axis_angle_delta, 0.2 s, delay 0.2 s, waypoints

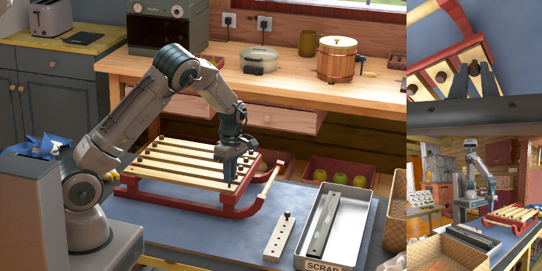R 526 -252 156, 0 0 -100, -95 33 0, 16. Base. Camera -1158 -787 1117, 85 32 -42, 35 -94 1

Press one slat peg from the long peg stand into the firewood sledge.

position: 0.0 0.0 -1.5; rotation: -0.01 -0.02 1.00 24.2; gripper: 0.0
base: 0.0 0.0 0.0
